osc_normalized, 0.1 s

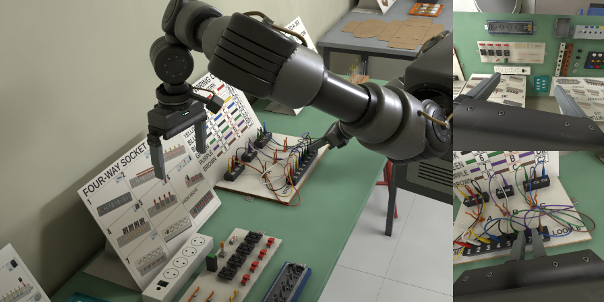R 590 -286 65, 75 16 -64, 20 -98 0, 15. L 451 470 429, 0 0 -100, 0 100 0, 110. Base. Camera -252 1170 998, 56 -67 -49, -78 -62 -5

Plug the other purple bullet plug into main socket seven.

[-0.042, 0.003, 0.078, 0.000, 0.000, 0.006, 0.74, 0.000, 0.000, 0.000, 0.000, 0.000, 0.000, -1.00, 0.000, 0.000, 0.000]
